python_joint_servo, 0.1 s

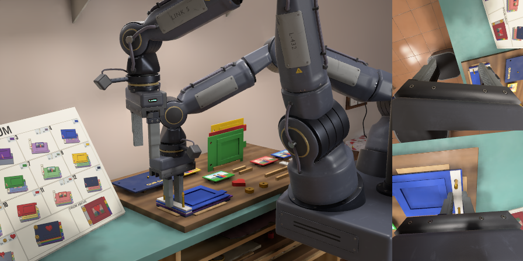R joints -53 84 -1 48 -12 66 59, 405 286 45, 0 0 -100, -1 100 0, 19. L joints -5 0 -35 107 -19 64 -133, 320 431 230, 0 0 -100, 94 -34 0, 96. Torso joints 580. Base. Camera -524 1078 519, 71 -67 -24, -69 -73 -2
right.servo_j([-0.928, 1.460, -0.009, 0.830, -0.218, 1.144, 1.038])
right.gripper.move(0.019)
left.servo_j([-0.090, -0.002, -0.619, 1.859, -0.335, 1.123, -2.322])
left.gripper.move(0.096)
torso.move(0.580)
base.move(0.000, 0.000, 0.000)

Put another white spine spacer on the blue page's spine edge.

right.servo_j([-0.929, 1.462, -0.010, 0.830, -0.218, 1.142, 1.038])
right.gripper.move(0.034)
left.servo_j([-0.090, -0.002, -0.619, 1.858, -0.334, 1.123, -2.323])
